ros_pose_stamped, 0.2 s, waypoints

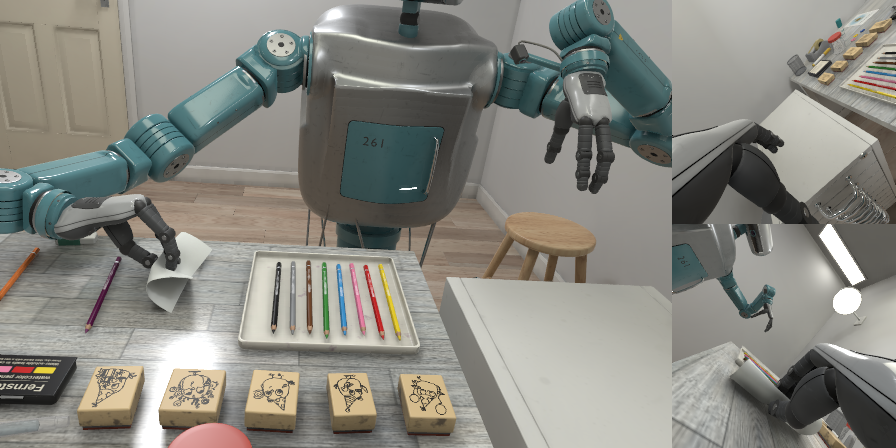R 596 -363 29, 12 70 -71, 12 70 71, 1, tips 14 33 124, 21 48 125, 4 51 125. L 510 200 166, 0 0 -100, -100 0 0, 96, tips 15 12 123, 21 -106 124, 4 -106 125. Camera 1203 -201 380, -90 9 -42, 5 99 9
right_pose: {position: {x: 0.5957, y: -0.3632, z: 0.0288}, orientation: {x: 0.078, y: 0.921, z: 0.380, w: 0.032}}
right_gripper: {position: 0.0013}
right_thumb: {thumb_x: 0.0145, thumb_y: 0.0331, thumb_z: 0.1239}
right_index: {index_x: 0.0206, index_y: 0.0481, index_z: 0.1246}
right_middle: {middle_x: 0.0042, middle_y: 0.0507, middle_z: 0.1249}
left_pose: {position: {x: 0.5102, y: 0.1999, z: 0.1660}, orientation: {x: -0.707, y: 0.707, z: 0.000, w: 0.000}}
left_gripper: {position: 0.0960}
left_thumb: {thumb_x: 0.0152, thumb_y: 0.0120, thumb_z: 0.1231}
left_index: {index_x: 0.0212, index_y: -0.1056, index_z: 0.1243}
left_middle: {middle_x: 0.0041, middle_y: -0.1062, middle_z: 0.1253}

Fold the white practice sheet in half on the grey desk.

right_pose: {position: {x: 0.5956, y: -0.3635, z: 0.0281}, orientation: {x: 0.078, y: 0.922, z: 0.378, w: 0.031}}
right_gripper: {position: 0.0000}
right_thumb: {thumb_x: 0.0159, thumb_y: 0.0426, thumb_z: 0.1214}
right_index: {index_x: 0.0203, index_y: 0.0437, index_z: 0.1229}
right_middle: {middle_x: 0.0043, middle_y: 0.0485, middle_z: 0.1236}
left_pose: {position: {x: 0.5103, y: 0.1997, z: 0.1658}, orientation: {x: -0.707, y: 0.707, z: 0.000, w: 0.000}}
